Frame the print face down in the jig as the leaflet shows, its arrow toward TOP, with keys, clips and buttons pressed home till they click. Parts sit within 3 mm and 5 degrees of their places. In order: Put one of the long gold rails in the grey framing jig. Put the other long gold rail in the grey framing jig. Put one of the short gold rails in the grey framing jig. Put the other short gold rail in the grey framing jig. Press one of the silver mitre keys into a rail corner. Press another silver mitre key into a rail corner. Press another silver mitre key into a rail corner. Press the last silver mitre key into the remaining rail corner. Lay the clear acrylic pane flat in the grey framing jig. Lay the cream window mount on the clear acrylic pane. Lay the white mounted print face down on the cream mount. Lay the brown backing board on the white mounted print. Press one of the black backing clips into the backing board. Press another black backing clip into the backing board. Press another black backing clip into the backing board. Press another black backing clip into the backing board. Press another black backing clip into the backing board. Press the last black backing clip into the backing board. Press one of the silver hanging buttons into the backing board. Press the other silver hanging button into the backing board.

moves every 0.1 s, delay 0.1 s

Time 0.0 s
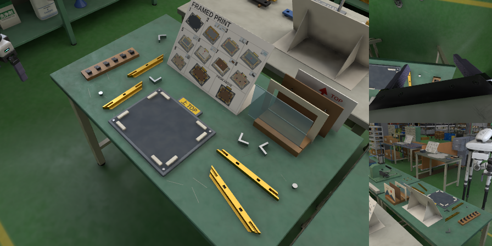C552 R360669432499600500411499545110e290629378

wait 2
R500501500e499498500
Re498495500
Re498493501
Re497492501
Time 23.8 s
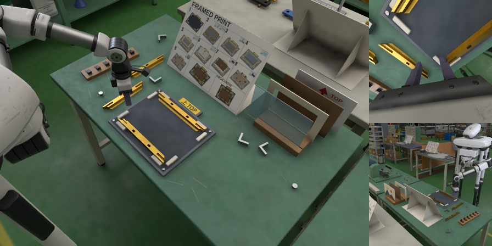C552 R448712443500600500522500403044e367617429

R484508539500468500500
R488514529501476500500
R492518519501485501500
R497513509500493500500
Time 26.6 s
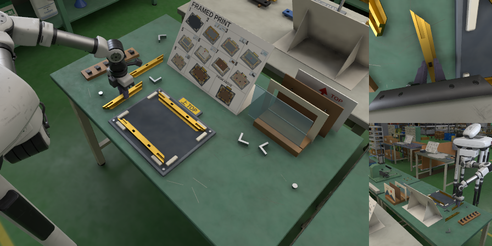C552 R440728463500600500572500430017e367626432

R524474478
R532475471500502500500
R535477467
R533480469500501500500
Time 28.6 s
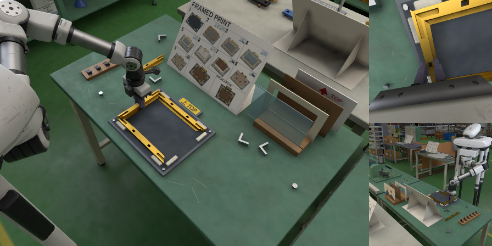C552 R458723446500600500570500428017e380622436

R500509500
R499507501
R499504502
hold
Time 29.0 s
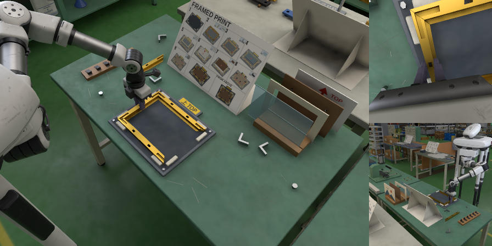C552 R458726446500600500570500428017e380624436

R499501501
hold
hold
R499500501500500500510
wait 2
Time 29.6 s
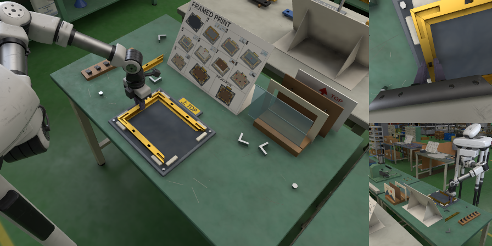C552 R458726446500600500570499428017e380624436

hold
hold
hold
hold
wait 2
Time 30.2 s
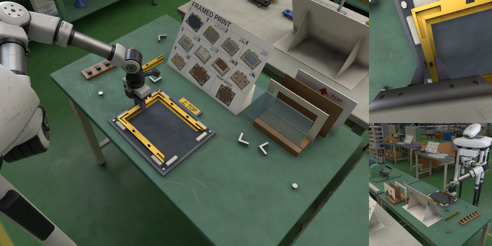C552 R458726446500600500570500428027e380624436

hold
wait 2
R500488501
R500477506500500500517
R500473521
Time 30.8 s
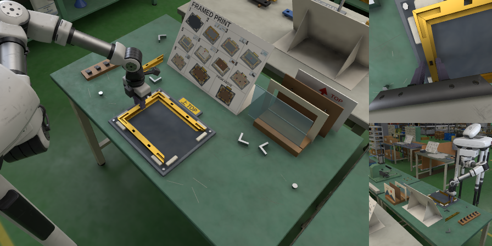C552 R458723447500600500570500428027e379623436

R501478537
R502484549
R502490555500501500500
R502493558
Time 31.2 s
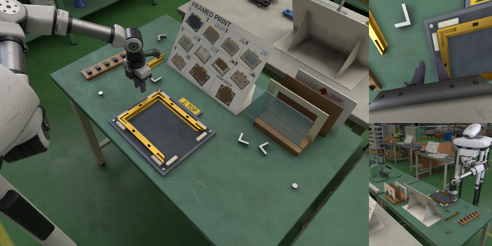C552 R458714463500600500570500428027e379621435

R501496559
R501498559
R502500558
R502503557501501500500
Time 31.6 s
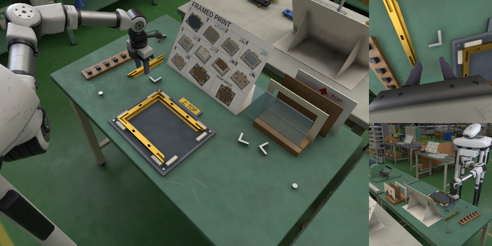C552 R459712488500600499569499428044e386627439

R502508553501501501500
R501515539
R501519523
R500514510
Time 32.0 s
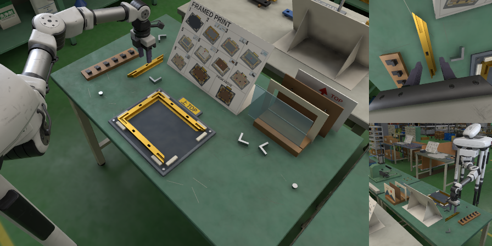C552 R459716507500600499569499427044e400636442

hold
hold
hold
hold
R500510501
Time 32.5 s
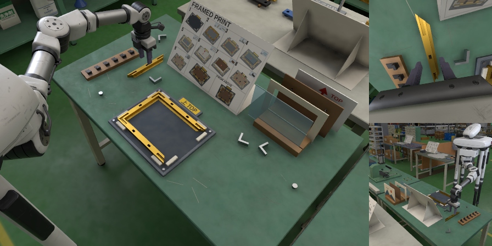C552 R460718509500600500569500427044e402639442

R501520501
R501525501
R500521501
R500512500
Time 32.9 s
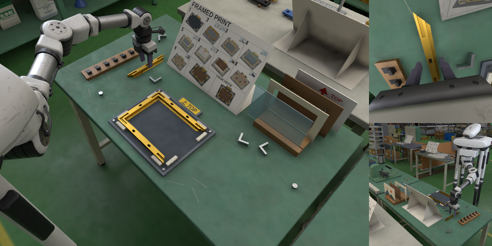C552 R460725509500600500569500427044e404643442

hold
hold
R500500500500500500460
R500500500500500500460
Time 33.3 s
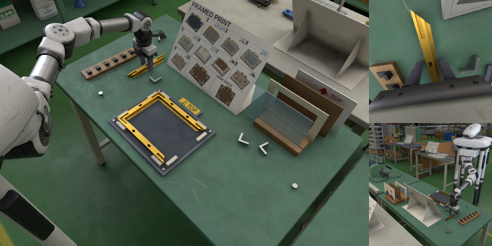C552 R460728509500600500569500427044e405645442

R500500500500500500460
R500500500500500500466
hold
hold
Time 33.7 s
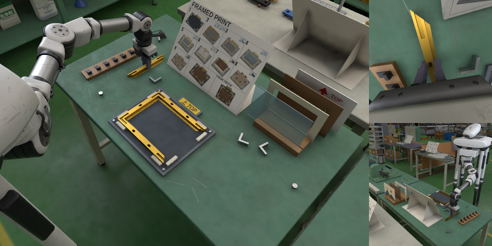C552 R460728509500600500569500427017e405645442

hold
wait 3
R500487498500502500500
R499475492500506500500
R499471478500517499500
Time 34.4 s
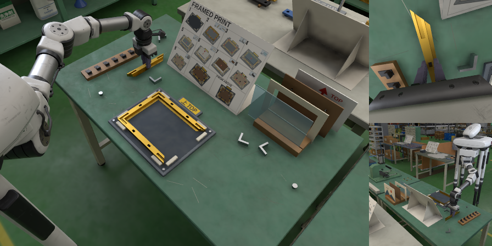C552 R460725508500600500567500426017e404644442

R498475464500528499500
R500483457500534500500
R502490454499536500500
R505495453499537500500
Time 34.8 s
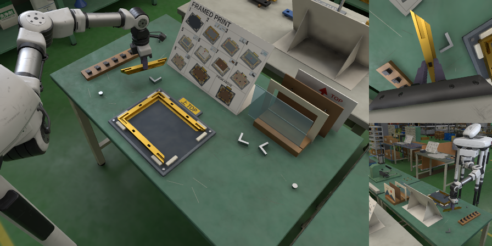C552 R460716493500600501532501405017e392634441

R507497454499537500500
R511498454499537500500
R513498456499537500500
R516498457500537500500
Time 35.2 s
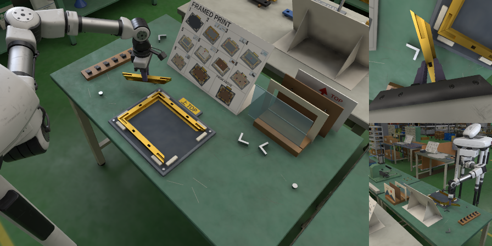C552 R463715474500600500478500402017e385630439

R518498457500537500500
R520498458500537500500
R521498459499537500500
R522498459499536500500
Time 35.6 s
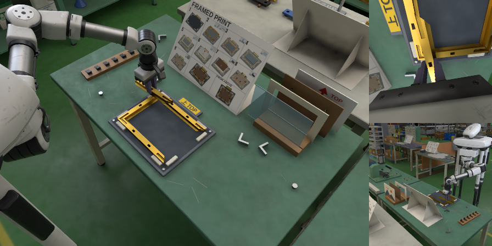C552 R470714458500600501436501423017e386628439

R522497459499536500500
R523496458500537500500
R523495459500537499500
R522495459500536499500
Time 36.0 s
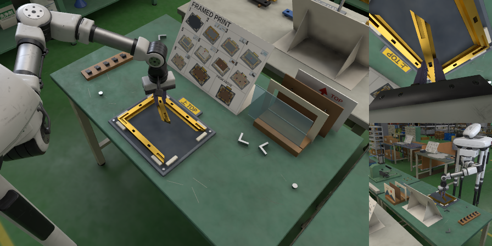C552 R481713438500600500403500475017e394628440

R521495459500536500500
R521495458500537500500
R521496459499537500500
R521498459499536500500
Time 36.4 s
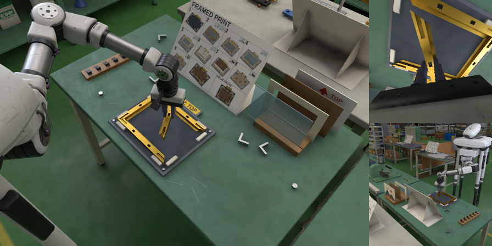C552 R490711421500600500404500528017e404628441

R520500460500534500500
R516505468500528500500
R511509478500520500500
R505507489500510499500
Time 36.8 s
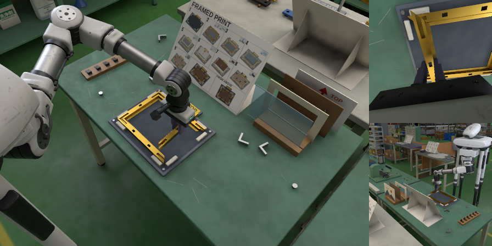C552 R498712406500600500426500568017e417629441

R501503496
hold
hold
hold
R507509495
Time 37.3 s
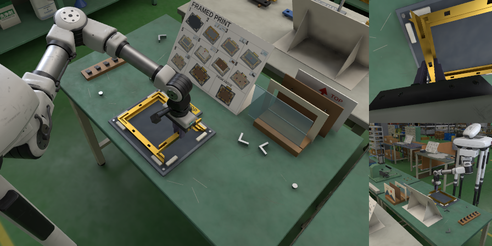C552 R498714404501600500430500571017e419631441

R512518490500500501500
R512522490
R508519494
R503512498
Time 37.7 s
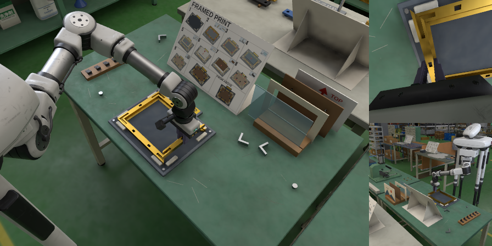C552 R502720401499600500430499572017e426634440

R499505501
hold
R499500501
R500504500
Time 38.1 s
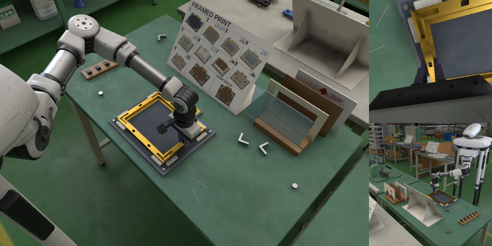C552 R503723401500600500430500571017e427636440

R500509500
R501508499
R501505498
hold
